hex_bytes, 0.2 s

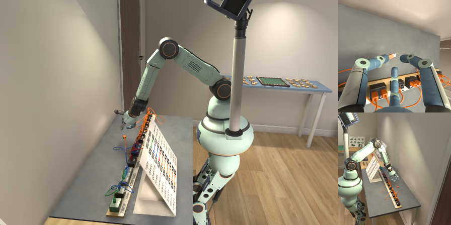R -252 739 1413, -41 80 44, 50 -21 84, 29, tips 0 -23 147, 19 12 146, -19 11 147. Base. Camera 843, 2 41 91, 100 -4 0

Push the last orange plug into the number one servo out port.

83B7A694D57982D9BECB0800800800800800800800800800800800800
